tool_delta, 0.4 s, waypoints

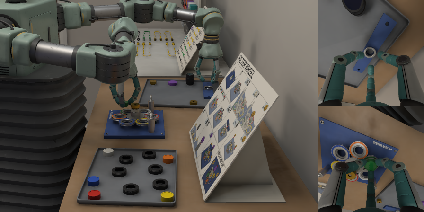R -114 504 1469, -1 100 -1, 14 1 99, 25, tips 0 -20 146, 18 10 146, -18 10 146. L 210 516 1796, 0 100 0, 56 0 83, 37, tips 0 27 147, 23 -13 146, -22 -13 146. Base. Camera 573, 0 33 94, 100 -1 0

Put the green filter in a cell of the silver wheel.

R488507498499500500485t500509496i488493494m512493494 L500500500500500500501t500500500i500500500m500500500 B500500500
